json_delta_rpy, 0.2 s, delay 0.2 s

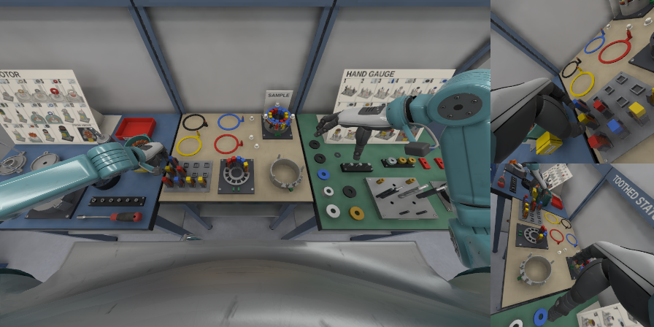R 388 -254 252, 0 0 -100, 71 71 0, 96, tips 15 -12 123, 21 106 124, 4 106 125. L 416 296 93, 0 0 -100, -100 0 0, 20, tips 15 -23 124, 15 -71 126, 6 -44 74. Base. Camera 110 0 612, 51 0 -86, 0 -100 0

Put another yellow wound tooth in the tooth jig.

{"left": {"position": {"x": 0.1, "y": 0.1, "z": -12.9}, "rotation": {"roll": 0.0, "pitch": 0.0, "yaw": -0.5}, "grip": 0.12, "thumb": {"thumb_x": 0.1, "thumb_y": -1.6, "thumb_z": 0.0}}}
